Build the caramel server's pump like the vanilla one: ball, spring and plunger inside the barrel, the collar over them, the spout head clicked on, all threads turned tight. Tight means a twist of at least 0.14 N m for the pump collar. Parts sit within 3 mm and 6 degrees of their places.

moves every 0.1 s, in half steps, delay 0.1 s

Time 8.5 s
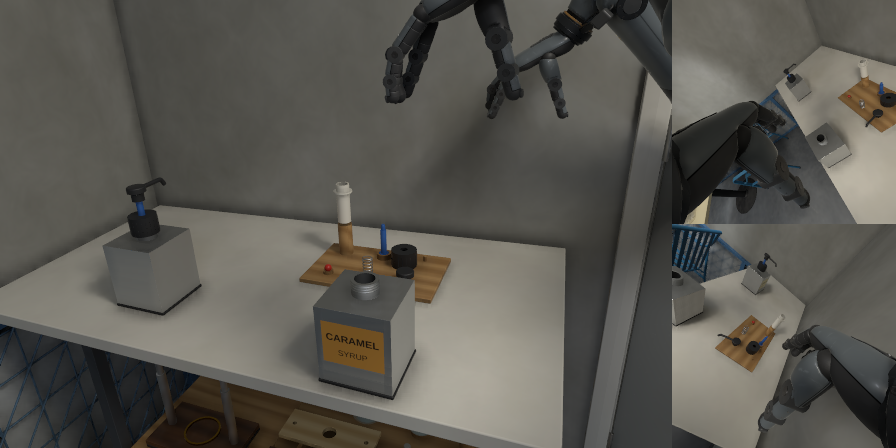C523 R583549479501600500409501541096t517487622i529606624m506607625r482607621e672560463 L531523390500600500591500459096t517513622i529394623m506393625r482393621e555514297

hold
R500494500 L500494500
R500480500e500482500 L500480500e500482500
R500464500e500464500 L500462500e500464500
R501452498e499454502 L503452499e500454500
R503450499e497456503 L503452499e499456502
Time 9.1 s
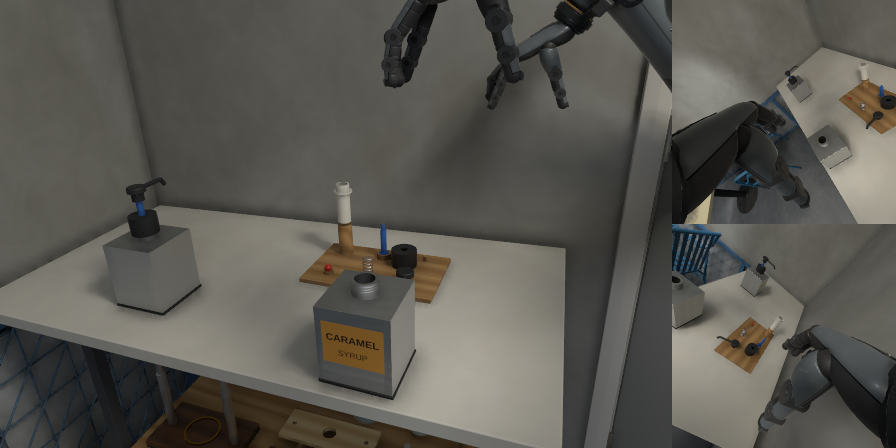C523 R583545479501600500409501541096t517487622i529606624m506607625r482607621e672556463 L531518391500600500591500459096t517513622i529394623m506393625r482393621e555510297

R500454500e497458501 L500456500e499458502
R500468500e504462495 L500468500e501462498
Re507478494 L500486500e502478496
R500498500
hold
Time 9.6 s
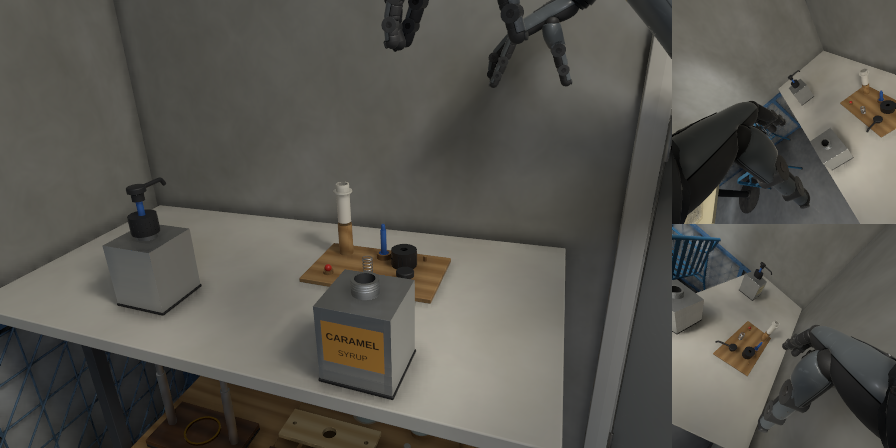C523 R583535479501600500409501541096t517487622i529606623m506607625r482607621e673546463 L531509390500600500591500459096t517513622i529394623m506393625r482393621e555500297

hold
hold
B500500501
B503500508
B507500520
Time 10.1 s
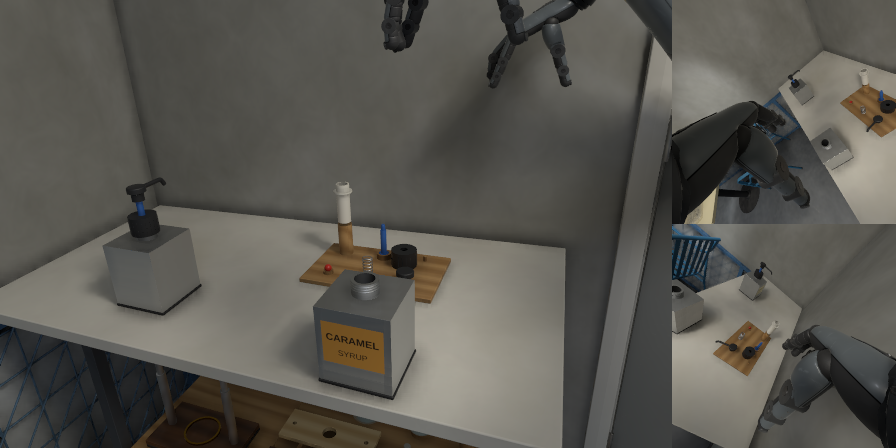C523 R583535479501600500409501540096t517487622i529606623m506607625r482607621e672546463 L531509390500600500591500459096t517513622i529394623m506393625r482393621e555501297

R496500498 L496500498 B513500537
B517501551
R491502496 L491504496 B521501562
B524502568
R497498497 L500500496 B527502572
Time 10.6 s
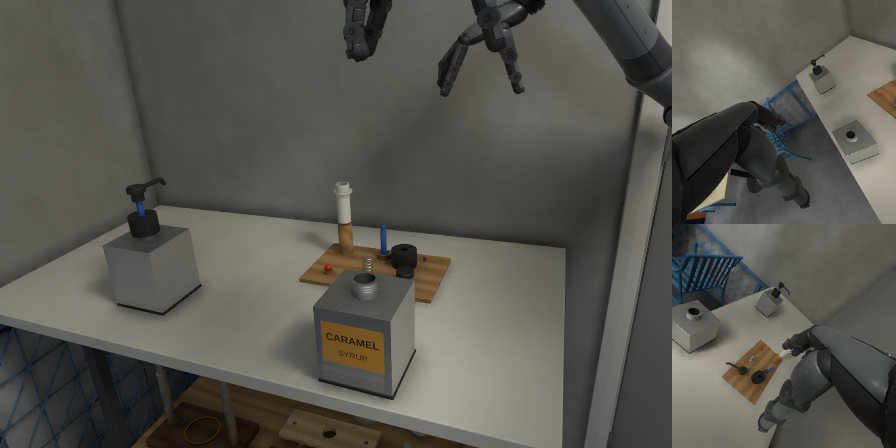C523 R555535466501600500403501525096t517487622i529606623m506607625r482607621e650546465 L518509370500600500597500475096t517513622i529394623m506393625r482393621e557500284

B527502574
B526502571
B524502567
B522501560
B518501549
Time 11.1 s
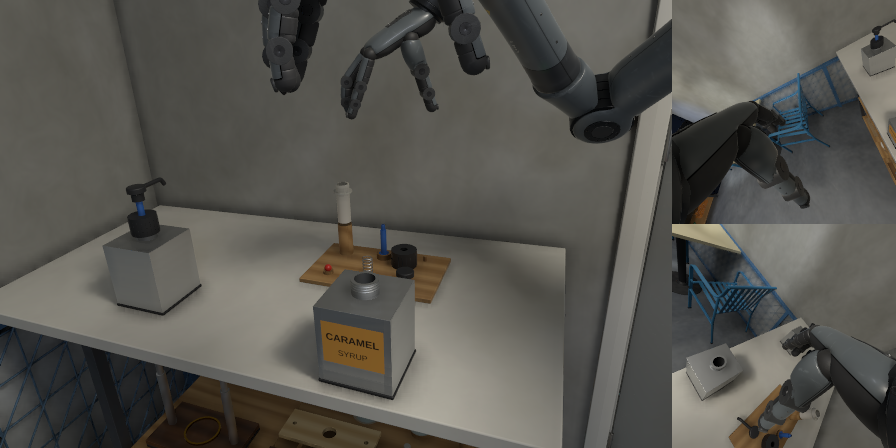C523 R515535435501600500400501498096t517487622i529606623m506607625r482607621e606546460 L505509333500600501600500501096t517513622i529394623m506393625r482393621e566501260

R505498502 B513501537
B508501523
L504496506
R506498505
R504500506
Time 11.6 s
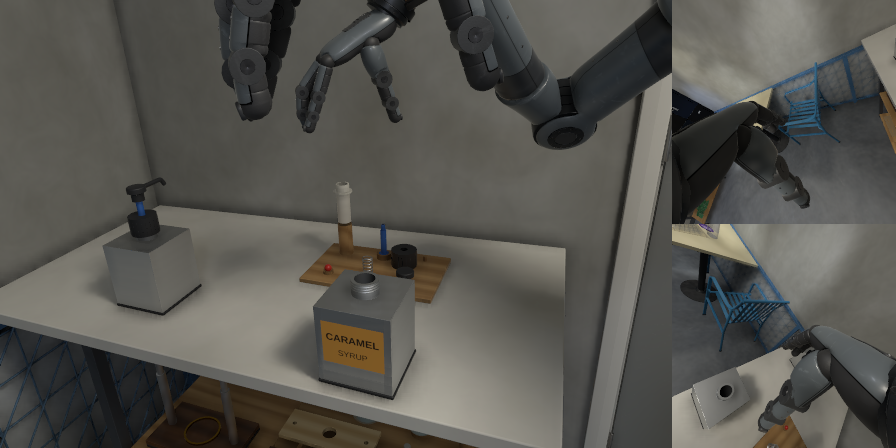C523 R503535422501600500401501489096t517487622i529606623m506607625r482607621e588546454 L503509319500600501599500511096t517513622i529394623m506393625r482393621e572501251

hold
hold
hold
hold
hold
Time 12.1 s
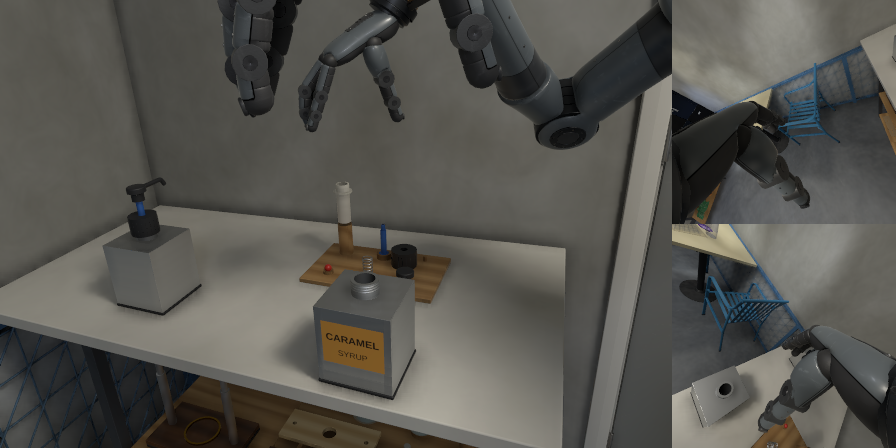C523 R504535423501600500401501489096t517487622i529606623m506607625r482607621e589546454 L503509319500600501599500511096t517513622i529394623m506393625r482393621e571500251

hold
hold
Rr500498500
Rr502475501
Rr505446485
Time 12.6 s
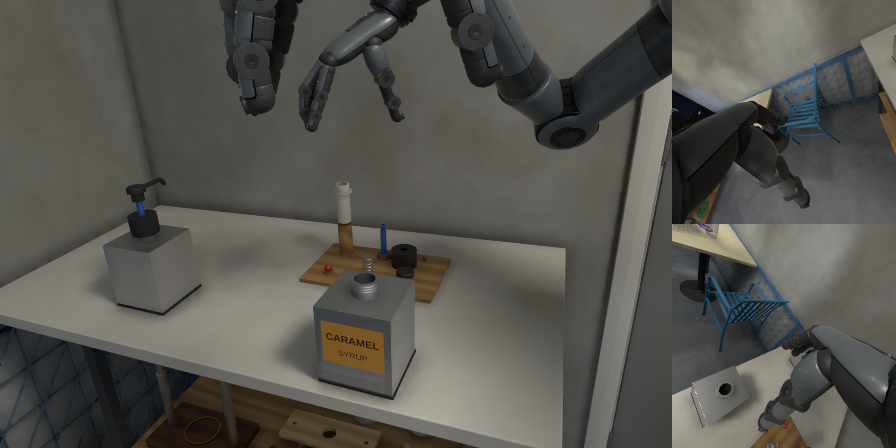C523 R504535423501600500401501489096t517487622i529606623m506607625r482605621e589546454 L503509320500600501599500511096t517513622i529394623m506393625r482393621e571500251

Rr504441459
Rr502462447
Rr500487466
hold
Rr500500495
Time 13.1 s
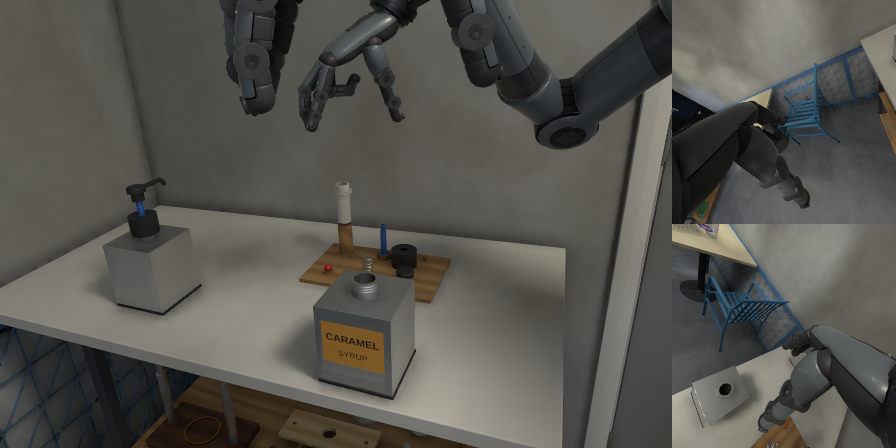C523 R504535423501600500401501489096t517487622i529606623m506607625r487540572e589546454 L503509320500600501599500511096t517513622i529394623m506393625r482393621e571500251

R501498503t500503501i500497501m500497500
R500492515500502500500t500508502i499492501m500491500
R499488532t500512502i499489501m500488500
R496498562500506500500t500510501i499488500m500488500
R495514588500510500500t500511500i499489500m500488500
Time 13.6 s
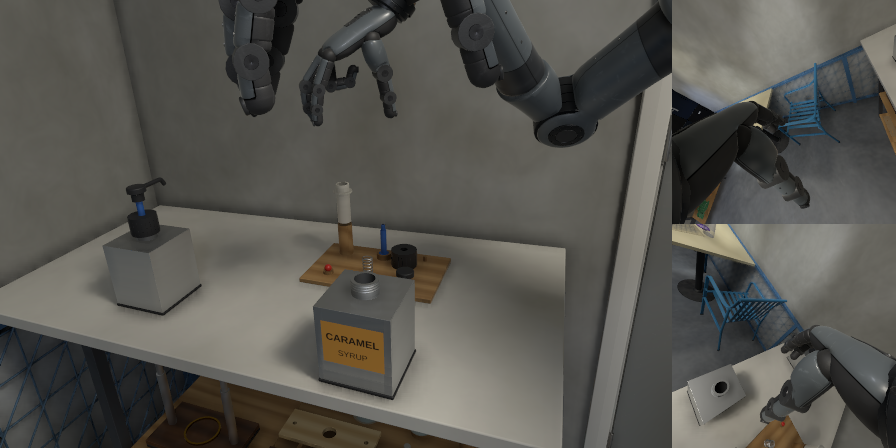C523 R503534427501600500401501490083t517497624i528596625m506597625r487540567e589545455 L503509319500600501599500511096t517513622i529394623m506393625r482393621e571500251

R495528599500512500500t500509500i499489500m500488500
R495534603500512500500t500510500i499488500m500488500 L501500503
R494538600500514500500t500511500i500496500m500495500
R493540598502516501500i500495500m500495500 L501500498
R493544598502518501500i500496499m500496499r500500499
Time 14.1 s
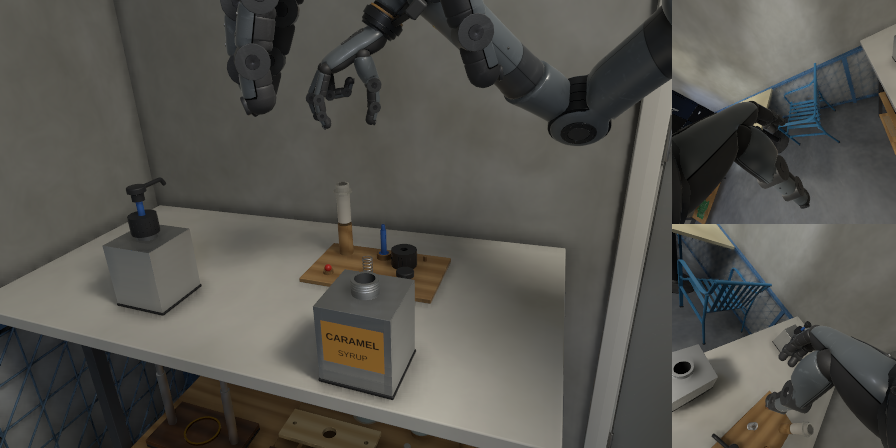C523 R502542454501600499400501502053t517512624i527581625m506581625r487540567e597546458 L503509320500600501599500511096t517513622i529394623m506393625r482393621e571501251

R494546596502518501500t501523496i499484498m500485497r500500497
R494548596502516501500t500500499i500499500m500499500r500500499
R494550596500516500500t500496500r500500501
R495550594500516500500
R495552592502516501500
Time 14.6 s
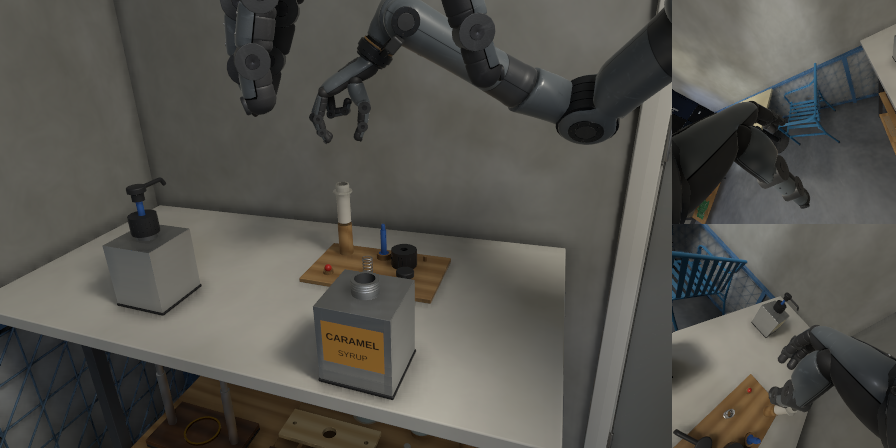C523 R500554480500600499402501517042t517518623i526576625m506577624r487540566e601546460 L503509319500600501599500511096t517513622i529394623m506393625r482393621e571501251

R494554592502516501500
R494558590502514501500 L500500500
R493562583502512501500
R494564572502510501500
R496558547
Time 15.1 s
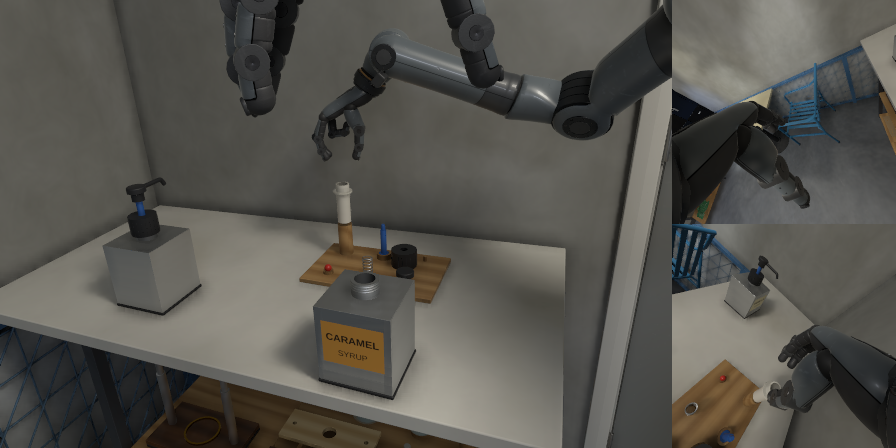C523 R498570504500600499405500530046t517516624i526578625m506578624r487540567e600544461 L503509320500600501599500511096t517513622i529394623m506393625r482393621e571501251

R497546521502504501500
R498524504
hold
hold
hold
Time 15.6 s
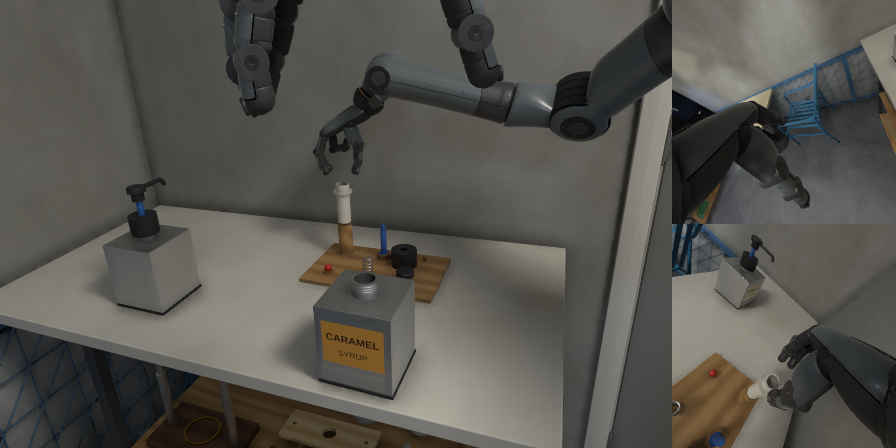C523 R498578509500600500405500532046t517516624i526578625m506578624r487540567e598545460 L503509319500600501599500511096t517513622i529394623m506393625r482393621e571501251

hold
R500518500t500504500i500497500m500497500
R502536501501498503500t500506500i500495500m500495500
R502544501
R500538500t500504500i500495500m500495500
R500522500t500504500i500495500m500495500
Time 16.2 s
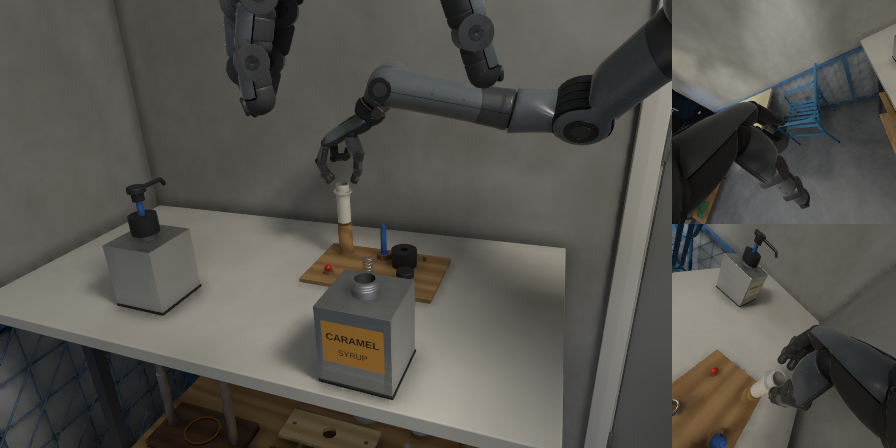C523 R498584509499600501405499532037t517521624i526573625m506574624r487540567e599546459 L503509320500600501599500511096t517513622i529394623m506393625r482393621e571501251

Ri500495500m500495500
R500500500t500504500i500495500m500495500
Rt500504500i500495500m500495500
Rt500504500i500495500m500495500
Rt500499500i500495500m500501500
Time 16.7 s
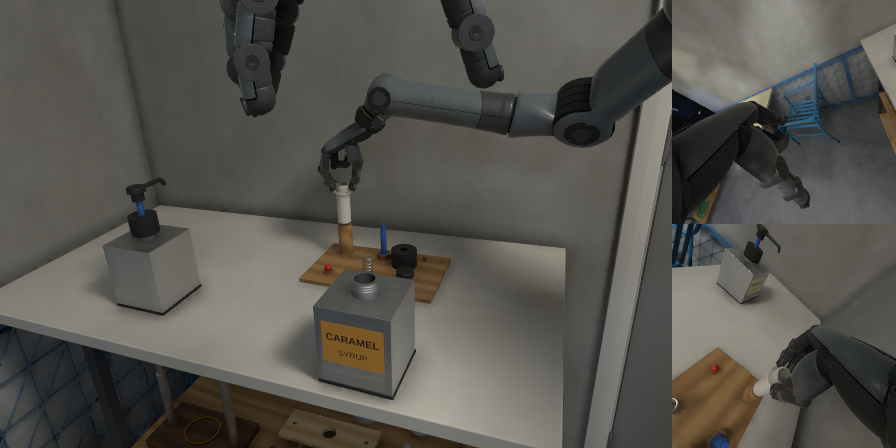C523 R498587509499600501405499532025t517525624i525566625m506567625r487540567e599547458 L503509319500600501599500511096t517513622i529394623m506393625r482393621e571501251

Rt500503499i500499499m500499499
Rt500509498i500498499m500497499r500500498
Rt501512498i500497499m500495499r500500497
Rt501510498
Ri500495499m500494498r500500497
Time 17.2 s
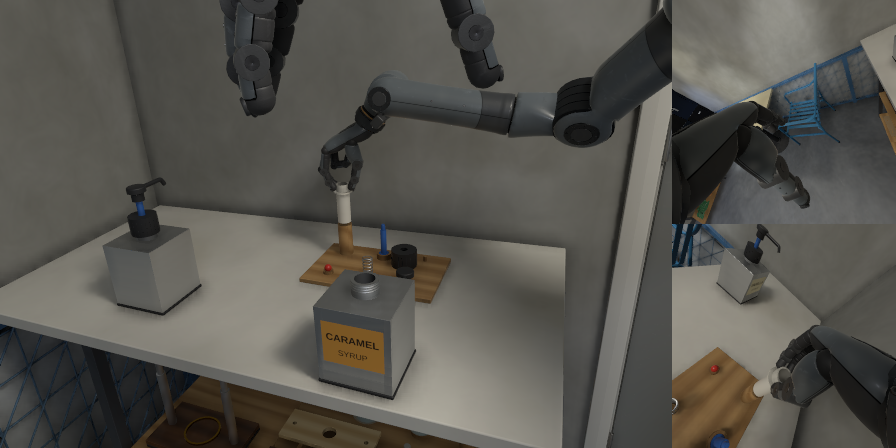C523 R498587509499600501405499532022t517527623i525565625m506566625r487540565e599547458 L503509320500600501599500511096t517513622i529394623m506393625r482393621e571501251

Rr500500497
Rr500500497
hold
R501496498m500495498r500500497
R501474498
